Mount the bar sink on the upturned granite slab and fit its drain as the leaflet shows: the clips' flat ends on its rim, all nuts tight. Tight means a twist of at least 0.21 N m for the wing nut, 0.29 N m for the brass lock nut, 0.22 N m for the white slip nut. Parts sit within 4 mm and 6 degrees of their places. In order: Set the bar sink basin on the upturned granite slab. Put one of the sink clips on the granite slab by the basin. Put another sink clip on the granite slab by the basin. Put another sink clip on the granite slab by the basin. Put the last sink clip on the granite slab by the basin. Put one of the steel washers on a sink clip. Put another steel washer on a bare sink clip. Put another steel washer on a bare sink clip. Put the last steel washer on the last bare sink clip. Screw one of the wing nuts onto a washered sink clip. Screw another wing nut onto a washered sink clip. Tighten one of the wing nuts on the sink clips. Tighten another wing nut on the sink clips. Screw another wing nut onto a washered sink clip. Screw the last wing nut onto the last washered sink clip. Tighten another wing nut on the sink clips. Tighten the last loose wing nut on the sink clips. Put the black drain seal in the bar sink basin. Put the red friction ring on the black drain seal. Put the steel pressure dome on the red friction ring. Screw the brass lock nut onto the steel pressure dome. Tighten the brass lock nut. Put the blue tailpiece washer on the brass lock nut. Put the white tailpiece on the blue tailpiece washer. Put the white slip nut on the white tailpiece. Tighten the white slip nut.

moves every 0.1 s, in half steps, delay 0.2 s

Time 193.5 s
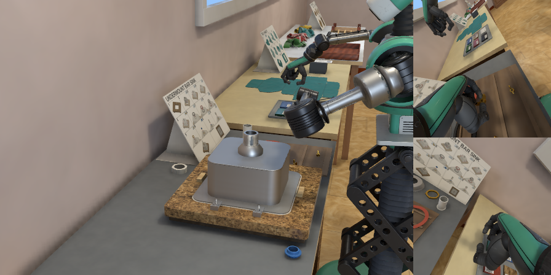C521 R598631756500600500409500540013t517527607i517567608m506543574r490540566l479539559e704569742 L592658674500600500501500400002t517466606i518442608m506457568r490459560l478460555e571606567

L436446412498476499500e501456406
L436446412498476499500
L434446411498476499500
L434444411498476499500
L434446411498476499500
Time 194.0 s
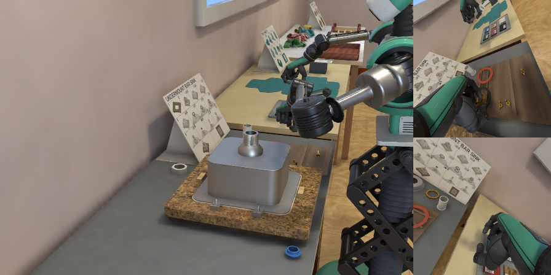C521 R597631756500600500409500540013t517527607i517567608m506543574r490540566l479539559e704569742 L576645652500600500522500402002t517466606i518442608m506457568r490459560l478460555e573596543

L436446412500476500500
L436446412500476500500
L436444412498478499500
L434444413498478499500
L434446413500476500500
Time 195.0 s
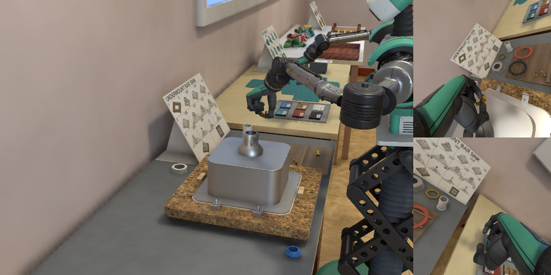C521 R598631756500600500409500540013t517527607i517567608m506543574r490540566l479539559e704569742 L544618608500600500559500419002t517466606i518442608m506457568r490459560l478460555e594578512

L430492405500474500500
L432506406498476499500
L437518410500476500500
L439538415500476500500
L440554418499478502500
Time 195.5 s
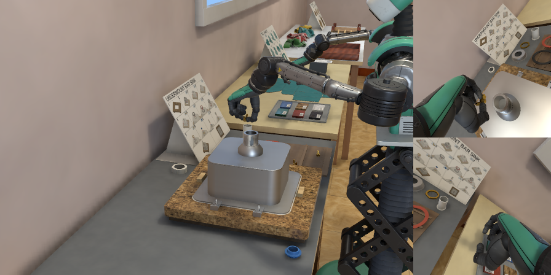C521 R598631756500600500409500540013t517527607i517567608m506543574r490540566l479539559e704569742 L527617585501600500575500434002t517466606i518442608m506457568r490459560l478460555e602575507

L443566421497478501500
L446570425499480502500
L457578440500484500500
L469590455500488500500
L476604469499490502500
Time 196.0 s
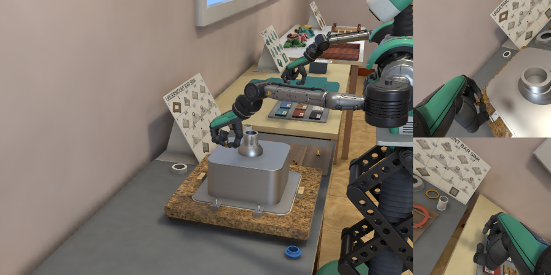C521 R598631756500600500409500540013t517527607i517567608m506543574r490540566l479539559e704569742 L514633566501600500586500448002t517466606i518442608m506457568r490459560l478460555e604576506

L481610473499492502500e480518511
L483604478499494502500
L484588481499494502500
L491570485
L493548491
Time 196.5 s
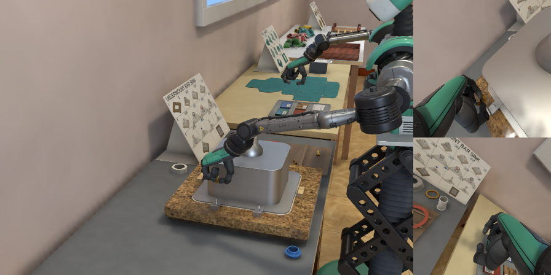C521 R598631756500600500409500540013t517527607i517567608m506543574r490540566l479539559e704569742 L508658559501600500589499454002t517466606i518442608m506457568r490459560l478460555e599581509

L497524497499498502500
hold
hold
hold
L501502507501500498500
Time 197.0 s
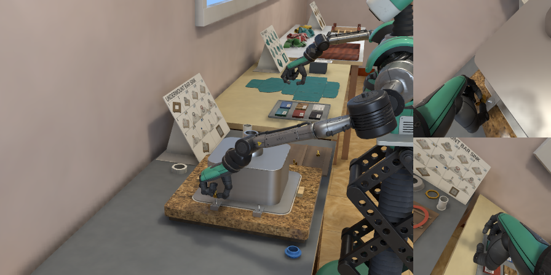C521 R598631756500600500409500540013t517527607i517567608m506543574r490540566l479539559e704569742 L508665558500600500590500456002t517466606i518442608m506457568r490459560l478460555e598584510

L504506512
L504508512501502498500
L502506505
hold
hold
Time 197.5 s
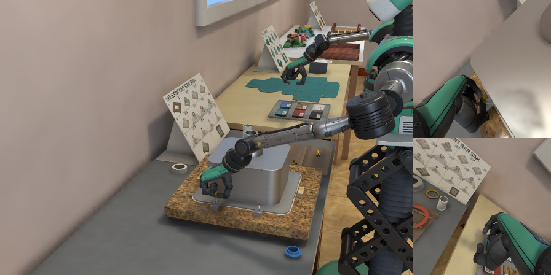C521 R598631756500600500409500540013t517527607i517567608m506543574r490540566l479539559e704569742 L508666560501600500589499455002t517466606i518442608m506457568r490459560l478460555e597584511

hold
L500502500500498500500
hold
L500506500
L501506498
L501508498
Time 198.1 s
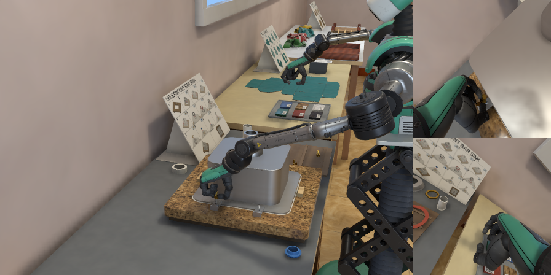C521 R598631756500600500409500540013t517527607i517567608m506543574r490540566l479539559e704569742 L508667560501600500590499456002t517466606i518442608m506457568r490459560l478460555e597584511

L500506500
hold
L502502501
hold
hold
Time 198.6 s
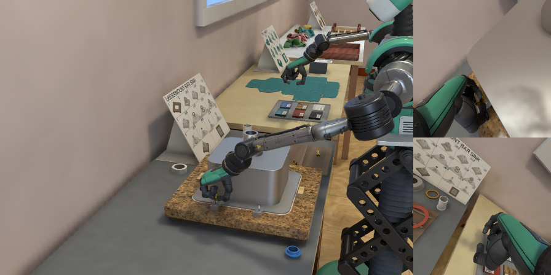C521 R598631756500600500409500540013t517527607i517567608m506543574r490540566l479539559e704569742 L508668560501600500590499456002t517466606i518442608m506457568r490459560l478460555e596585511

L500504500
L500508500
L500510500
L500508500t500499500
Lt500499500i500501500
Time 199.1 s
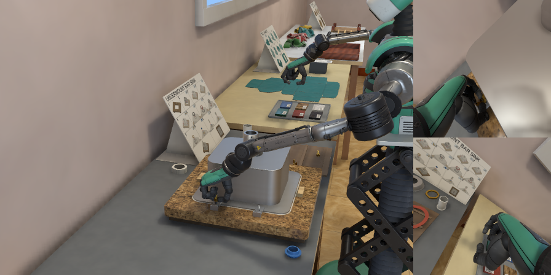C521 R598631756500600500409500540013t517527607i517567608m506543574r490540566l479539559e704569742 L508670560501600500590499456002t517466606i518442608m506457568r490459560l478460555e596585511

Lt500501500i500499500
Lt500502500i500499500
Lt500502500i500498499
Lt500503500i500497500
Lt500503500i499496500
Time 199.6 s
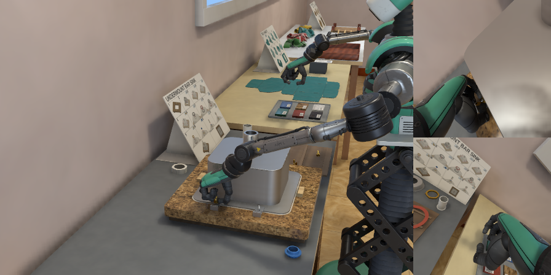C521 R598631756500600500409500540013t517527607i517567608m506543574r490540566l479539559e704569742 L508670560501600500590499456005t517468606i518440608m506457568r490459560l478460555e596586512

Li499496500m500500502r500500502l500500501
Lm500500504l500500502
Lm500500504r500500502
Lm500500503r500500502l500500502
L500496500m500500502r500500502
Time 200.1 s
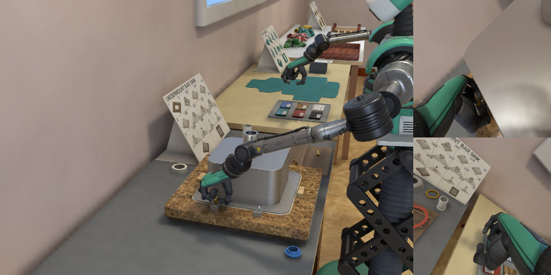C521 R598631756500600500409500540013t517527607i517567608m506543574r490540566l479539559e704569742 L508670560501600500590499456010t517471606i517435608m506457572r490459562l478460557e596586511

L500494500r500500502l501500502
L500488500r500500502
L500482500
L500472500503500499500l500501501
L500464500
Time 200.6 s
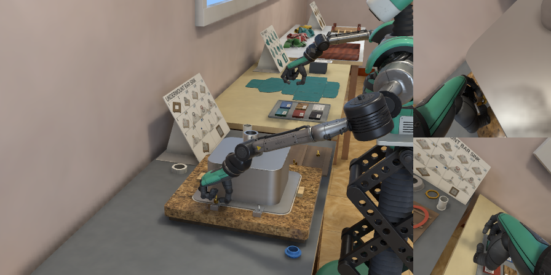C521 R598631756500600500409500540013t517527607i517567608m506543574r490540566l479539559e704569742 L508668560501600500590499456010t517471606i517435608m506457574r490459565l479460559e596585511

L500456496500500500500
L497454490r500500501
L499470493
hold
L500500500
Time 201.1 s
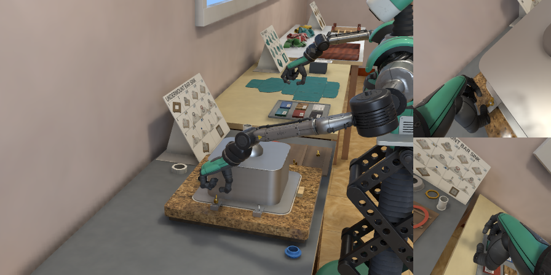C521 R598631756500600500409500540013t517527607i517567608m506543574r490540566l479539559e704569742 L508659558501600501590499456010t517471606i517435608m506457574r490460566l478461560e599582509

hold
hold
L503476508t500499500i500501500
L507452516t500497499i500503499m500500499r500500498l501500498
L507424525500498500500t500499500i500501500m500500501r500501500l501500500
L510410530t500498499i500502499m500500499r500500499l501500499
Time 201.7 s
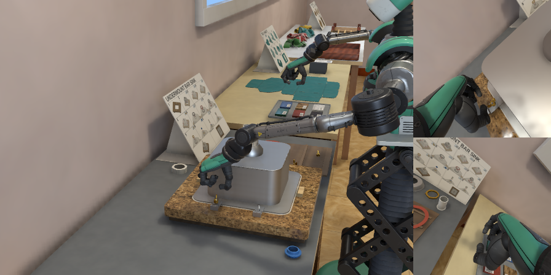C521 R597631756500600500409500540013t517527607i517567608m506543574r490540566l479539559e704569742 L508655560501600501590499456009t517470606i518436608m506457573r490459566l478461559e600581508

L514400536500498500500t500500501i500501500m500499501r500500501l500500501
L518402542500498500500t500499500i500502500m500499500r500499500l500499500
L521410554i500502500m500500498r500500498l500499498
L525422571501496498500i500500501m500500501r500500501l500500501
L531432584501496498500r500500501l500501501
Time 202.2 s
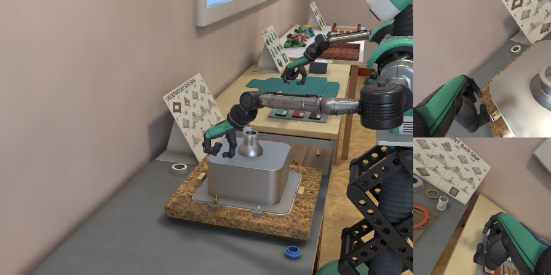C521 R598631756500600500409500540013t517527607i517567608m506543574r490540566l479539559e704569742 L512632569501600501591500458006t517468606i518438607m506456573r490459565l479460559e601577507

L535436590500494500500i500499500e468498520
L539446591500494500500e465498523
L540460594t500501501e458496529
L545482596501496498500e453504537
L548496599500494500500
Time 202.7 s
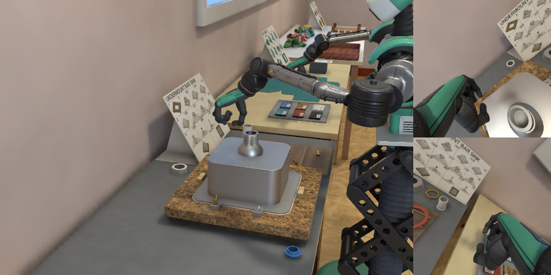C521 R598631756500600500409500540013t517527607i517567608m506543574r490540566l479539559e704569742 L521617591501600501592500462006t517468606i518437608m506457574r490460566l478461560e593577512

L553518599500494500500
L554532595500494500500
L556546591500494500500
L557552588500494500500
L561554585
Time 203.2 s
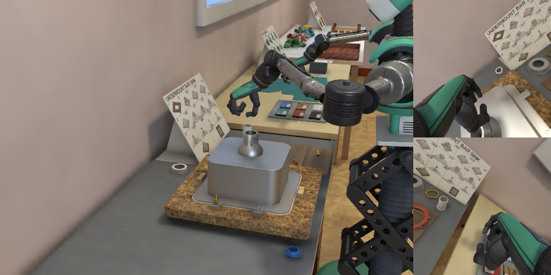C521 R598631756500600500409500540013t517527607i517567608m506543574r490540566l479539559e704569742 L534622615500600501594500467007t517469607i518437608m506457574r490460566l478461560e581581524

L563554584500496500500e460526568
L567554581500494500500
L570554578500494500500
L575554576500494500500
L577554572500494500500
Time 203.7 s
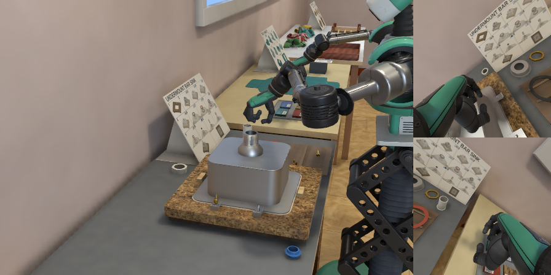C521 R598631756500600500409500540013t517527607i517567608m506543574r490540566l479539559e704569742 L550635635500600501596500472007t517469607i518437608m506457574r490460566l478461560e572589542

L578554568500494500500
L579554566500494500500e493540592
L584554564498494499500e499540592
L585554562498494499500e508542592
L586554558500494500500e520546590
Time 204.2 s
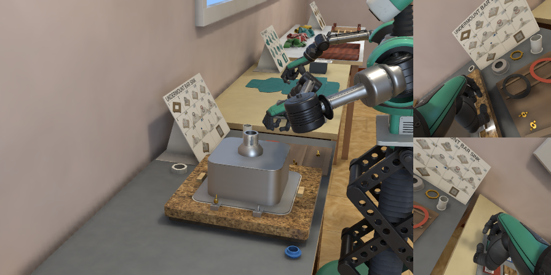C521 R598631756500600500409500540013t517527607i517567608m506543574r490540566l479539559e704569742 L569649652500600500597500477007t517469607i518437608m506457574r490460566l478461560e569600564

L587554557e527546588
L591554554500496500500e534546587
L591554554500494500500e541544585
L591554552500494500500
L589552551500494500500
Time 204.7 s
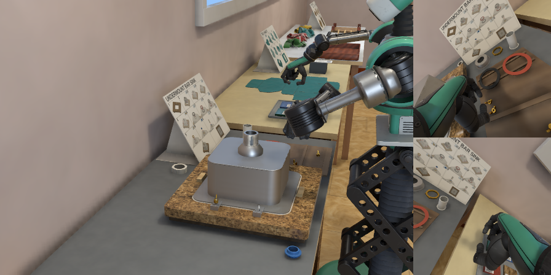C521 R598631756500600500409500540013t517527607i517567608m506543574r490540566l479539559e704569742 L592663667500600500598500482007t517469607i518437608m506457574r490460566l478461560e576612586

L582550544
L569544537502496501500e562546544
L550536526e560548522
L534526518500498500500e550542509
L516514509e527522502
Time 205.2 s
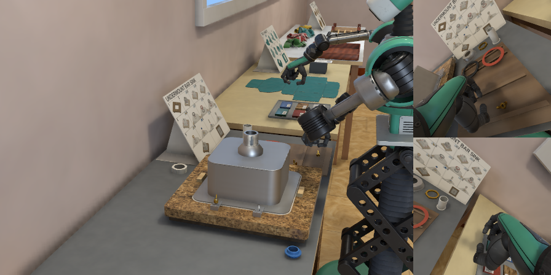C521 R598631756500600500409500540013t517527607i517567608m506543574r490540566l479539559e704569742 L610674677500600500599500486007t517469607i518437608m506457574r490460566l478461560e591623600

hold
hold
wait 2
L502512501e511512494
L503524503e523524490
L503530503e526526489
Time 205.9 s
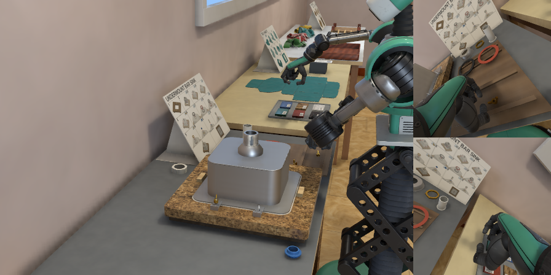C521 R598631756500600500409500540013t517527607i517567608m506543574r490540566l479539559e704569742 L612676678500600500599500486007t517469607i518437608m506457574r490460566l478461560e595626600

L502526501e521520491
L502520501e516516491
L500514500e515512491
hold
L500502500
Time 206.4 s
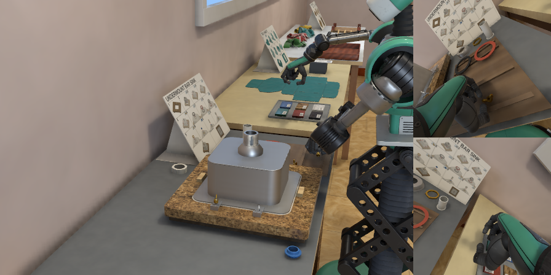C521 R598631756500600500409500540013t517527607i517567608m506543574r490540566l479539559e704569742 L613683679500600499599500486007t517469607i518437608m506457574r490460566l478461560e600631598

hold
hold
Lt500497500i500503500
Lt500495500i500505500
hold
